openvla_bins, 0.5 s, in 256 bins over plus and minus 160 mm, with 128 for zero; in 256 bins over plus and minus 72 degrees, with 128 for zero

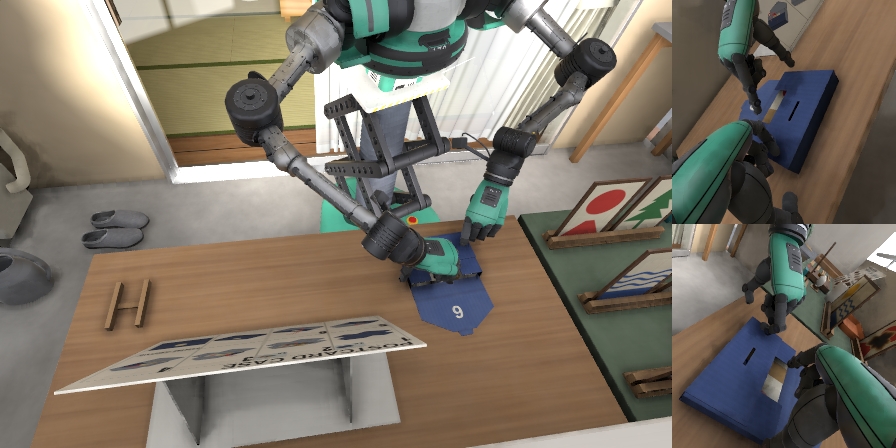R 197 98 753, 10 59 80, 97 -22 4, 72, tips 15 -12 123, 15 105 124, 6 44 74, -10 40 66, -21 39 60. L 300 19 839, -2 59 81, 43 -73 54, 29, tips 16 -16 107, 16 -78 107, 7 -43 75, -10 -40 66, -22 -39 60. Base. Camera 695, 2 -61 -79

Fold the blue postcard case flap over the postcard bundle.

137 129 133 129 129 127 190 128 128 128 128 128 128 128 128 128 128 128 128 128 128 128 128 128 128 128 128 128 82 128 128 128 128 127 128 128 128 128 128 128 128 128 128 128 128 128 128
